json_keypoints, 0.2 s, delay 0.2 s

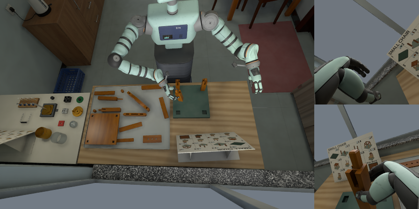R 461 28 990, 11 89 -44, 98 -18 -12, 26, tips 12 20 104, 17 58 105, 4 59 105. L 519 439 1167, 38 24 -89, -89 -15 -42, 47, tips 13 -9 104, 18 -69 105, 3 -69 105. Base. Camera 941 19 2007, -37 -12 -92, -3 99 -12
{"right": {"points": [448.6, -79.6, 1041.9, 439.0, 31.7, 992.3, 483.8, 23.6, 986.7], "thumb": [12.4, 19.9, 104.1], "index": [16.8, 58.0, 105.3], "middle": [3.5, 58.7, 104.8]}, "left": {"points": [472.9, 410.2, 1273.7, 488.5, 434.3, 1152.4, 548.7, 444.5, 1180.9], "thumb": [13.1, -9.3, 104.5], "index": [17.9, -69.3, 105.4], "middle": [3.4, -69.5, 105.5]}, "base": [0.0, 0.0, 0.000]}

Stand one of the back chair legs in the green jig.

{"right": {"points": [524.8, -78.3, 1017.2, 509.7, 20.8, 949.4, 540.9, 20.5, 949.2], "thumb": [15.5, 49.9, 92.2], "index": [16.7, 36.2, 97.1], "middle": [3.9, 48.0, 100.9]}, "left": {"points": [473.1, 411.6, 1273.3, 488.5, 435.5, 1151.9, 549.1, 445.8, 1180.5], "index": [17.8, -69.5, 105.4]}, "base": [0.0, 0.1, 0.000]}
